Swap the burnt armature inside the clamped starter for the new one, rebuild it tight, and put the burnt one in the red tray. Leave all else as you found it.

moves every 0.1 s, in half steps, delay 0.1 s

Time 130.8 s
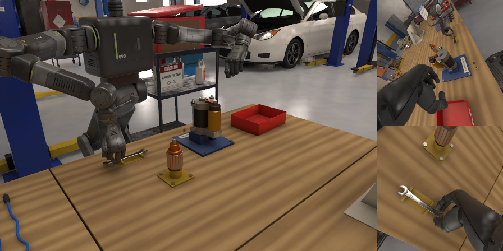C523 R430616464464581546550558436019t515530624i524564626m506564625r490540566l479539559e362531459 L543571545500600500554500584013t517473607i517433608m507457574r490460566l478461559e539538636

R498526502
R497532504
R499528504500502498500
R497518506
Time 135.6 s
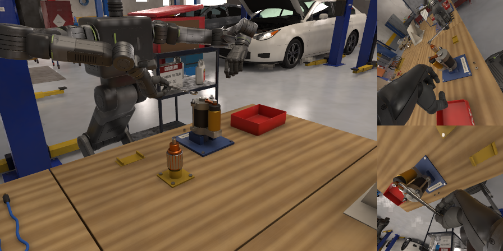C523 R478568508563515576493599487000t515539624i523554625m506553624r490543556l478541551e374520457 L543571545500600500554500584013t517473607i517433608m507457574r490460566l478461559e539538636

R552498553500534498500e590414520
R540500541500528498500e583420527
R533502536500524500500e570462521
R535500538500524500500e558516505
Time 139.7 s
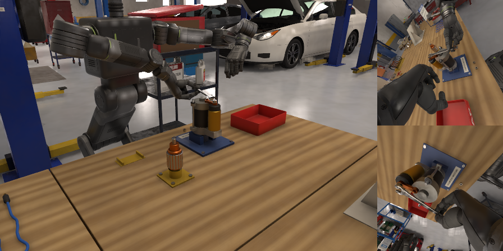C523 R504578526591513539488599495000t514539624i523553625m506553625r490543556l478541551e410521462 L543571545500600500554500584013t517473607i517433608m507457574r490460566l478461559e539539636

R491496507
hold
hold
R500498502502502502500
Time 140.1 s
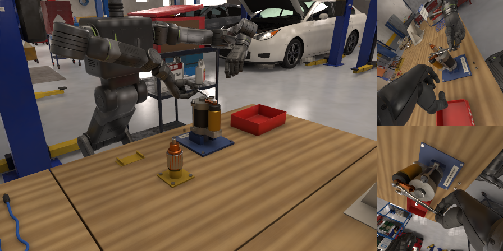C523 R503577528591513538488599495000t514539624i523553625m506553625r490543556l478541551e410522462 L543571545500600500554500584013t517473607i517433608m507457574r490460566l478461559e539539636

R502496502506504503500
R504496501508506503500
R504498499508504503500e507494505
R502500498506502503500
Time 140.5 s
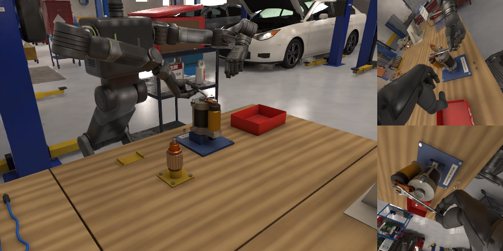C523 R504577528592513537487599498000t514539624i523553625m506553625r490543556l478541551e410522462 L543571545500600500554500584013t517473607i517433608m507457574r490460566l478461559e539539636

R503498496
R503500496
R503498496
R501498494
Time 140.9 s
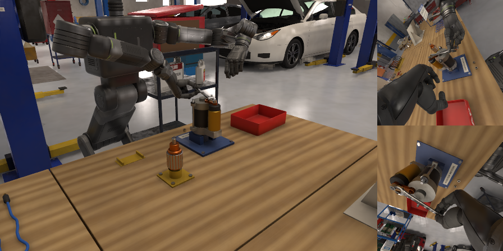C523 R505577527592514536485599502000t514539624i523553625m506553625r490543556l478541551e411521462 L543571545500600500554500584013t517473607i517433608m507457574r490460566l478461559e539538636

R497498493
R499496494
hold
R500498500
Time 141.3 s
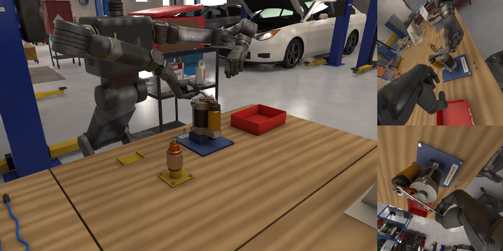C523 R506578526592514536485599502000t514539624i523553625m506553625r490543556l478541551e411520462 L543571545500600500554500584013t517473607i517433608m507457574r490460566l478461559e539538636

Rt500513495i498490496m500496498
R498498500
hold
hold
hold
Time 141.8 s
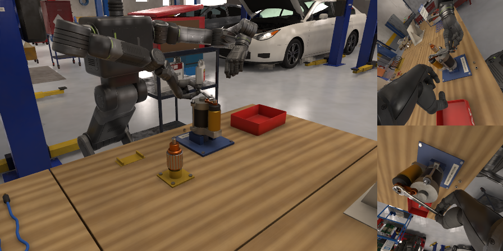C523 R506578526592514536485599502000t514539624i523553625m506553625r490543556l478541551e411520462 L543571545500600500554500584013t517473607i517433608m507457574r490460566l478461559e539538636

R501500496497500504500
R506500491497498508500
R498500489497492508500
R487498490499486504500
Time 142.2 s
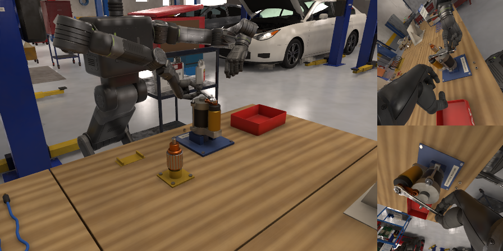C523 R507578525591517537481598500000t514539624i523553625m506553625r490543556l478541551e412518463 L543571545500600500554500584013t517473607i517433608m507457574r490460566l478461559e539538636

R481498489500484500500e488466502
R482498487500484500500e488468502
R482498487500484500500e486480500
R480498485500484500500e481492495
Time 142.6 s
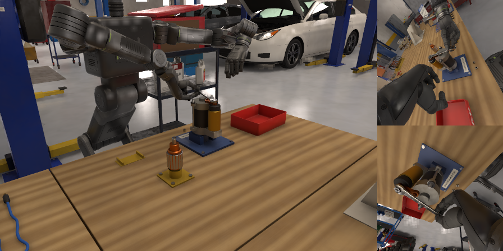C523 R504578523586518547481598498000t514538624i523553625m506554625r490543556l478541551e410511463 L543571545500600500553500584013t517473607i517433608m507457574r490460566l478461559e539538636

R478498482500484500500t502513496e472508487
R478498482498482500500
R481500481500476500500t504513495i499496498m499494497
R479498478500472500500
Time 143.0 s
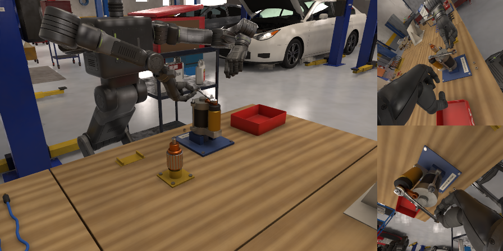C523 R500578520580518557481598495000t513543623i522549624m506552624r490543556l478541551e405512461 L543571545500600500554500584013t517473607i517433608m507457574r490460566l478461559e539539636

R478498474500468500500i499495498
R478498474500468498500
R480498473500468498500
R482498471500468498500t502508497i499496498m500496498r500501499l500501499
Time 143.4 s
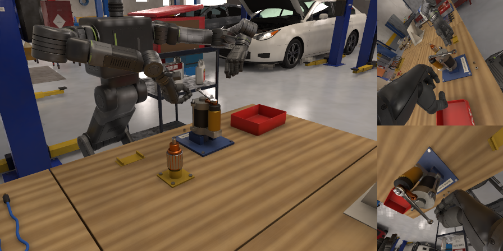C523 R496578515565518574482598492000t514544622i523550624m506552624r490543556l478541551e397523458 L543571545500600500554500584013t517473607i517433608m507457574r490460566l478461559e539539636

R484498471500468500500t502500500i501500500m501500500r500501498
R486498472500470500500t502499501r500500501l500500501
R491498482500480498500t501499500i500501500r500499503l501499503
Ri499500500r500499504l501498504
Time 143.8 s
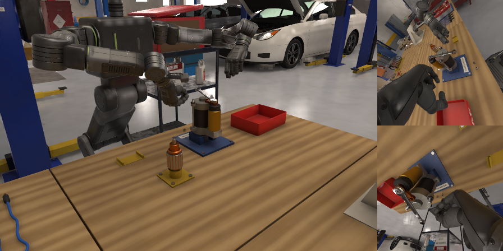C523 R492578510548518586485598488000t515542623i524551625m507553625r490543556l478542550e396529458 L543571545500600500554500584013t517473607i517433608m507457574r490460566l478461559e539539636

Rt501501500r500499503
Ri500499500r500499502
Rl500500501
Rt501498500i500502500m500502500r500500502l500500502
Rt500492501i501508501m500508501r500500502l501499504
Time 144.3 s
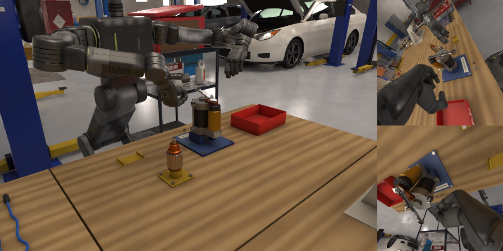C523 R492578510547517587485598488000t515542623i523552625m507553625r490542560l479540554e396529458 L543571545500600500554500584013t517473607i517433608m507457574r490460566l478461559e539539636

R498498500500498500500t500488501i501512501m500511501l501499504
Rr500500502l500499504
Ri500506500r500500502l500500502
Rr500500502
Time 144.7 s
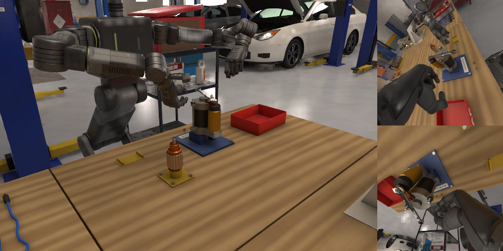C523 R492578509546517587485598488016t515532624i524562626m507563625r490541562l479539558e397530458 L543571545500600500554500584013t517473607i517433608m507457574r490460566l478461559e539539636

Rr500500502
R497498504498504500500
R503500517498520498500r500499501
R511500532497536493500r500499501e490474498
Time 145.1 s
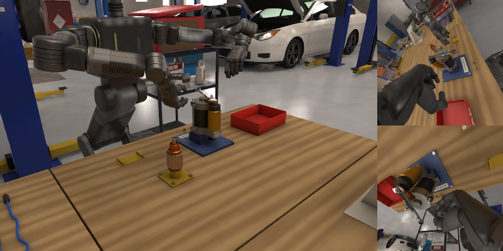C523 R492578510547518587485598488019t515530624i524564626m507564626r490541565l479539559e396529458 L543571545500600500554500584013t517473607i517433608m507457574r490460566l478461559e539539636

R515502543497544491500e500458500
R517500543497546491500
R517500535497538493500e538426516
R517496523497530493500e543426521
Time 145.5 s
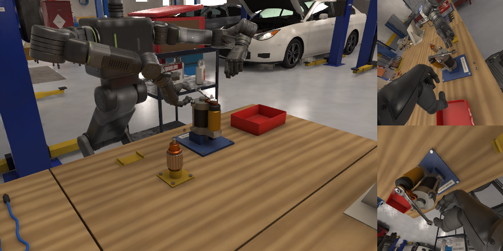C523 R496579517570517569487599490020t515530624i524564626m507564626r490540566l479539559e397521458 L543571545500600500554500584013t517473607i517433608m507457574r490460566l478461559e539539636

R513500518499526496500e538452518
R511504522498524498500e525502506
R514504525497530495500
R521498522497534493500
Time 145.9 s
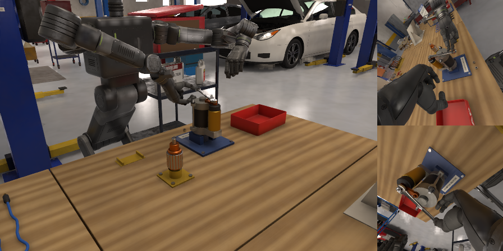C523 R501579521583515554488599490020t515530624i524564626m507564626r490540566l479539559e405512462 L543571545500600500554500584013t517473607i517433608m507457574r490460566l478461559e539539636

R522494516499532494500
R519496511500524498500
R515498510500518498500
R511498508500514498500
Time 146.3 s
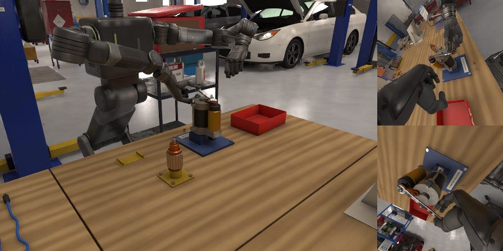C523 R505579524593513535489599491020t515530624i524564626m507564626r490540566l479539559e410525462 L543571545500600500554500584013t517473607i517433608m507457574r490460566l478461559e539539636

R507498507500512500500
R504496503500508500500
hold
R498498500
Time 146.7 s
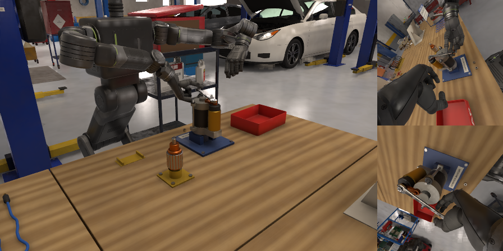C523 R508579525595513527489599492020t515530624i524564626m507564626r490540566l479539559e414529463 L543571545500600500554500584013t517473607i517433608m507457574r490460566l478461559e539539636

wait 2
Rt500505500i500494500m500494500
hold
Rt500505500i500494500m500494500
Rt500505500i499493500m500494500
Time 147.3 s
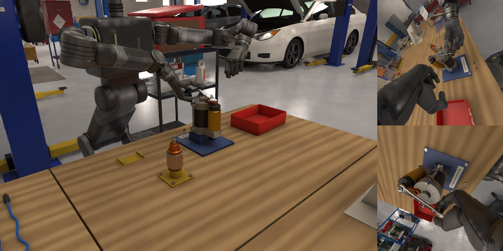C523 R508579525595513527489599492012t515533625i524560626m507560626r490540566l479539559e414529463 L543571545500600500554500584013t517473607i517433608m507457574r490460566l478461559e539539636

Rt500505500i500494500m500494500
Rt500505500i500493500m500494500
Ri500498499
Rt501512496i498492497m499494497r500500499
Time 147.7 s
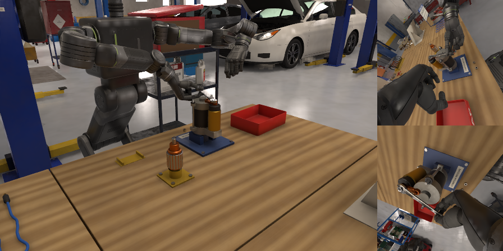C523 R508579525595513527489599492002t515537625i525555627m507553626r490540566l479539559e414529463 L543571545500600500554500584013t517473607i517433608m507457574r490460566l478461559e539539636

Rt503524489i496487494m498490493r500500497l500500497
Rt505533483i495482492m498485490l501500497
R498496500t504532483r500500497
R498492500i495481492m499484491r500500497l501501498
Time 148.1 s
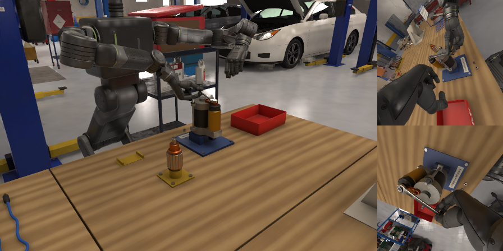C523 R508579525595513527489599492000t515539624i524554626m505552625r490540564l479539558e414529463 L543571545500600500554500584013t517473607i517433608m507457574r490460566l478461559e539539636

R498490500l500500498
Ri494481491r500500497l500500498
Rl500500498
Rr500501497l500501498
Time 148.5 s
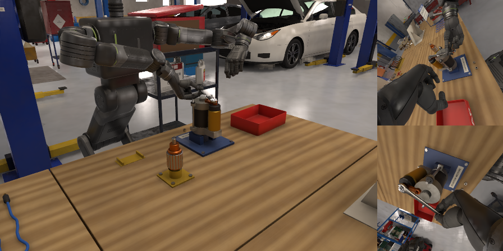C523 R508578525595513527489599492000t516540624i523554626m507552625r490540560l479540555e414528463 L543571545500600500554500584013t517473607i517433608m507457574r490460566l478461559e539539636

hold
hold
R496494499t503531484r499501498l500501498
R494494499500498500500
R488496496500492500500e488482496
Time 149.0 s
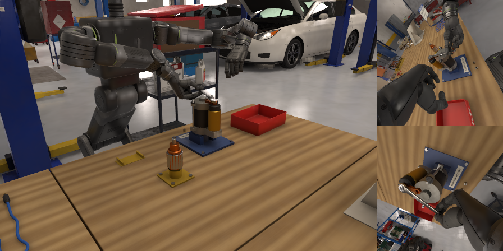C523 R508578525595513527489599492000t516540624i524553626m507552625r490542557l478541552e414528463 L543571545500600500554500584013t517473607i517433608m507457574r490460566l478461559e539539636

R485498492500486500500
R481498489498484500500
R481498489498484500500
R483498489500484500500
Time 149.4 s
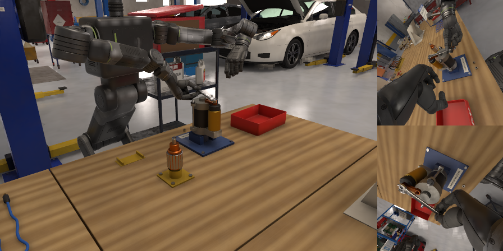C523 R505578524592513536490599490000t516540624i524553626m507552625r490542556l478541551e410524462 L543571545500600500554500584013t517473607i517433608m507457574r490460566l478461559e539538636

R481498489500484500500
R478498486500486500500
R478498486500486500500
R478500484500484500500
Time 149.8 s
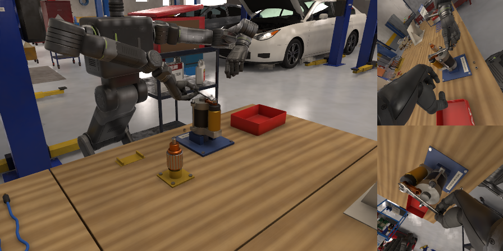C523 R503578523588513546491599490000t516540624i524553626m507552625r490542556l478541551e406519461 L543571545500600500554500584013t517473607i517433608m507457574r490460566l478461559e539538636

R482498487500488500500e489462502
hold
R498498500
hold
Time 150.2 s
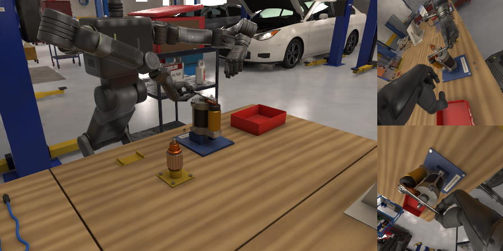C523 R500578521584513552491599489000t516540624i524553626m507552625r490542556l478541551e404513461 L543571545500600500554500584013t517473607i517433608m507457574r490460566l478461559e539539636

hold
R489500492500490500500e497482504
R482500485500480500500e488470502
R483498477498478498500e480492497
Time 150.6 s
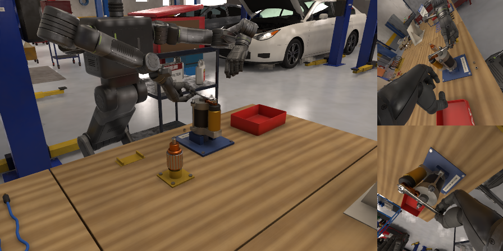C523 R499578520582514556491599489000t516540624i524553626m507552625r490542556l478541551e404512461 L543571545500600500554500584013t517473607i517433608m507457574r490460566l478461559e539539636

R482498475498474498500
R480498471500470500500
R479498468502466500500
R481498469500466498500
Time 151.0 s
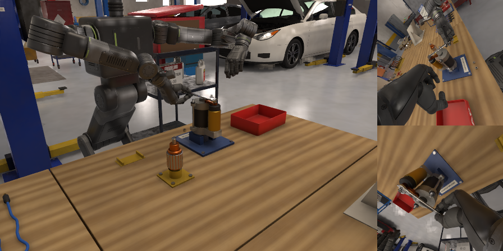C523 R495578515570514571494599487000t515540624i524553626m507552625r490542556l478541551e396518458 L543571545500600500554500584013t517473607i517433608m507457574r490460566l478461559e539538636

R483498467500466498500
R485496467500466498500
R487496468500466498500
R488498472498470498500t502531484m498485491r500501500
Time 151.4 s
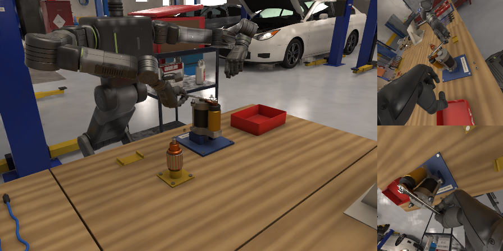C523 R491578509550513585497599487000t516540624i524553626m507552625r490542556l478541551e392528457 L543571545500600500554500584013t517473607i517433608m507457574r490460566l478461559e539538636

R493498483498482500500
R495498495500494500500
hold
hold
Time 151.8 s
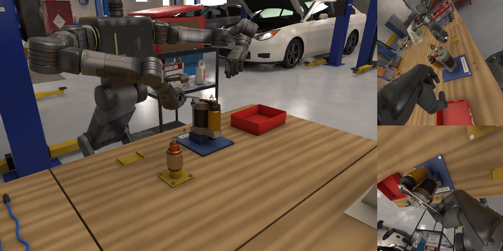C523 R490578506540513591499599486000t515540624i524553626m504552625r490542556l478541551e393531457 L543571545500600500554500584013t517473607i517433608m507457574r490460566l478461559e539538637

hold
Lt500503505i499496507
Lt500514514i497483515
Lt501527517i498470515
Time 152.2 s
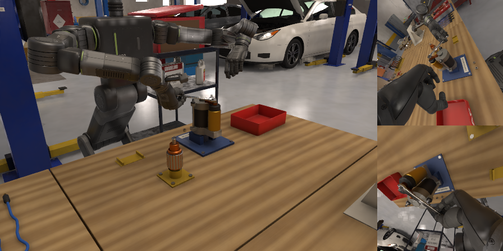C523 R490578506541513590499599486000t515540624i524553626m504552625r490542556l478541551e393531457 L543571545500600500554500584017t517475610i516430613m507457574r490460566l478461559e539538637

Lt499531511i499471508
Lt498525503i501483502
Rt502530485 Lt497513499i501492499
hold
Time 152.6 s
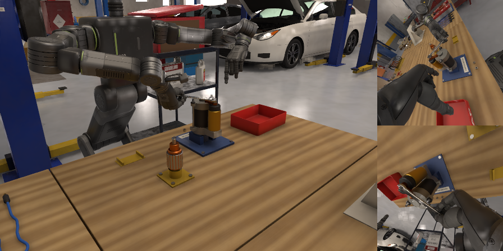C523 R490578506541513590499599486000t515540624i524553626m504552625r490542556l478541551e393531457 L543571545500600500554500584067t516509624i515397625m507457574r490460566l478461559e539538637

Lt499502499i500497499
R498498502 Lt500497501i500504501
R501498508500506500500 Lt500491501i500510501
R498498514500512500500 L498496500t500485501i500511501
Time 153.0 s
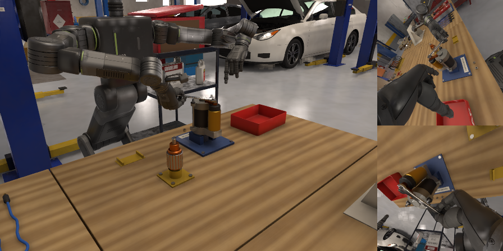C523 R490578506541513590499599486000t515540624i524553626m504552625r490542556l478541551e393531457 L543571545500600500554500584068t515510624i515398625m507457574r490460566l478461559e539538637

R488494510 Lt500487500i500512500
R481492505 Lt500489500i500512500
R477492502 Lt500488500i500512500
R479486503 Lt500486500i500512500
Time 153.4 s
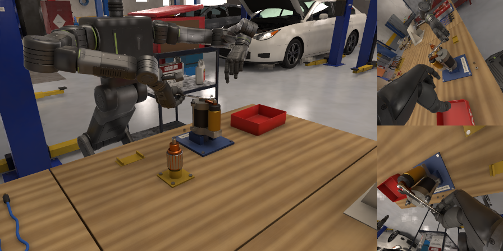C523 R488577508546513588498599487000t515540624i524553626m504552625r490542556l478541551e390530457 L543571545500600500554500584043t515494624i515415625m507457574r490460566l478461559e539538636

R486472500 Lt500488500i500512500
R488462496496496499500t501530485i495480490 Lt500490500i500512500
R478468482489488502500 Lt500491500i500511500
R464480470483480503500 Lt500491500i500505500
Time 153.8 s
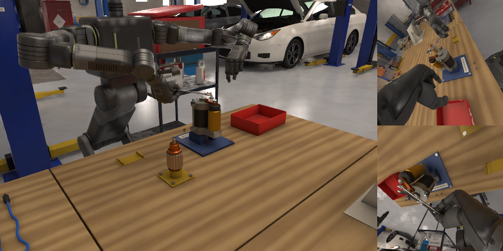C523 R485572507544515589498599485000t514540624i523553626m504552625r490542556l478541551e387527457 L543571545500600500554500584021t515479625i515429626m507457574r490460566l478461559e539538636

R450488458477472504500 Lt500497500i500504500
R437492450471464505500e480466501 Lt500496500
R426492442465458505500 Lt500497499i500505499m500500499
R421492439462454500500 Lt501493498i501508498m500500497r500500497l500500498
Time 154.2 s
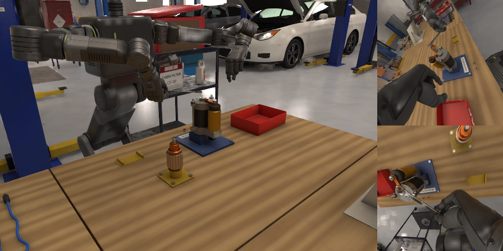C523 R473571498523533592499594466000t514540624i523553626m504552625r490542556l478541551e384522457 L543571545500600500554500584012t515473625i515434626m507457574r490460566l478461559e539538636

R419494439460454498500 Lt500499500i499500500m499500500r500500501l500500501
R419498439460454494500 Lr500500501
R420512441461456490500 Li499496501m500500502
R422528443463458488500m500484490
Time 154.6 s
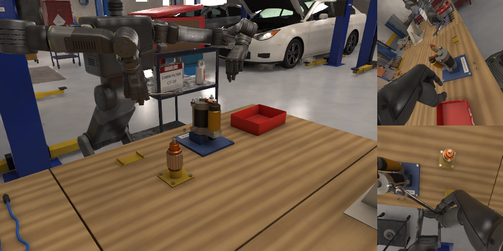C523 R455571485495558582516581444000t514540624i523553626m504552625r490542556l478541551e375518458 L543571545500600500554500584009t515471624i515436625m506457574r490460566l478461560e539538636

R431546453470462487500e442512509
R443560461478468488500e444516509
R452574468481474489500m498486492
R459580475483480489500t506526486i497488494m498487493
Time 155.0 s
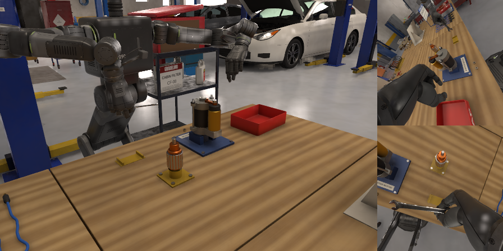C523 R441583474482574565539566436000t513545622i522547624m507549624r490543556l478541551e362520459 L543571545500600500554500584010t515471624i515435625m507457574r490460566l478461560e539538636

R463586476485482490500t505522489i497490496m499489494
R465586476487482490500t506523488i497489495m500487493
R465586478487482490500t506524487i497486493m501487492r500501500
R467580481487484490500
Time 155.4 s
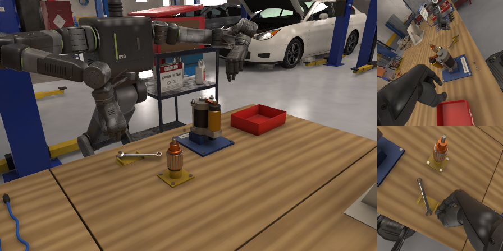C523 R434602468479581555552557436000t512547622i520550625m504550625r490543556l478541551e355527461 L543571545500600500554500584010t515471624i515435625m507457574r490460566l478461560e539538636

R472566483491488493500m500486491
R480552487493492493500e489508504
R489538492495496495500t505520490i497489495m500488493r500501498l500501499
R494528499t503512494i499493497m500492496l500501498
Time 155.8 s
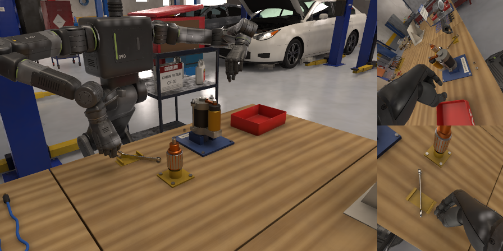C523 R428615465479585548560550437000t514547621i522548624m505549624r490543556l478541551e351531463 L543571545500600500554500584010t515471624i515435625m507457574r490460566l478461560e539538636

R498526502t502504498i501497499m500497498r500501498
R500524500500500500500t501495501i503501501m501501501r499501498l500501499
R500526500r500499501l500500502
R500522502t500496500m500501500l501499503
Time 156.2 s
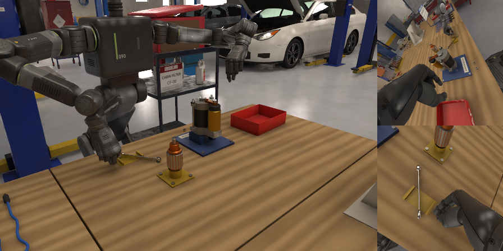C523 R428621465479586547561549438000t514544622i524550626m505551625r490544554l478543549e352532463 L543571545500600500554500584010t515471624i515435625m507457574r490460566l478461560e539538636

R500512502500498500500t500494501i501504501m499504501r500498504
Rt499489501i502510501m500511501r500498506l501499504
Rt500487501i501514501m501513500r500498509l501498507
R500498502t500491501i501513501m501510500
